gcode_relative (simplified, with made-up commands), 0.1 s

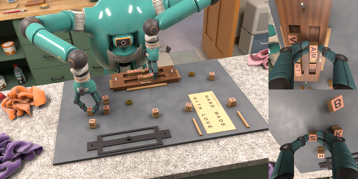R 580 -195 906, 0 0 -100, 21 98 0, 19, tips 0 -20 146, 12 17 147, -12 17 147. L 412 110 915, 0 1 -100, 100 -1 0, 24, tips 0 22 145, 12 -19 147, -12 -19 146. Base. Camera 1439 -65 1605, -80 6 -60, 14 99 -9

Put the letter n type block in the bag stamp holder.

T1 G91 G1 X0.0 Y0.1 Z6.2 A0.0 B0.0 C0.0 S4.5
T1 M100 (thumb) 0.0 3.4 -1.7
T1 M100 (index) 0.0 -1.9 -1.7
T1 M100 (middle) 0.0 -2.6 -1.8
T2 G91 G1 X0.0 Y0.1 Z6.7 A0.0 B0.0 C0.0 S29.4
T2 M100 (index) 0.0 -1.7 -0.1
T2 M100 (middle) 0.0 -1.8 0.0
